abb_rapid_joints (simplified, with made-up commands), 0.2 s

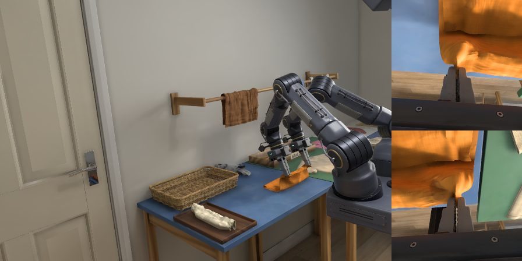R joints -44 72 -65 89 40 77 -23, 437 -146 92, -39 0 -92, 0 -100 0, 2. L joints -23 58 -6 82 -5 69 26, 437 29 92, -39 0 -92, 0 -100 0, 3. Torso joints 524. Base. Camera -456 1273 631, 76 -62 -20, -64 -76 -9
T_ROB_R: MoveAbsJ [-44.3,71.5,-65.3,88.9,39.6,76.9,-22.6], v10, fine, tool0;
T_ROB_R: g_MoveTo 2.5;
T_ROB_L: MoveAbsJ [-23.4,57.7,-6.0,81.7,-5.4,68.9,26.0], v10, fine, tool0;
T_ROB_L: g_MoveTo 2.6;
Set_torso [523.6];
Set_base [0.0,0.0,0.0];

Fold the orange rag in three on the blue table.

T_ROB_R: MoveAbsJ [-38.4,75.9,-64.1,78.6,38.9,84.9,-20.3], v300, fine, tool0;
T_ROB_R: g_MoveTo 4.3;
T_ROB_L: MoveAbsJ [-20.6,64.3,-5.4,71.0,-4.2,77.8,23.8], v300, fine, tool0;
T_ROB_L: g_MoveTo 4.4;
Set_base [0.0,0.1,0.0];
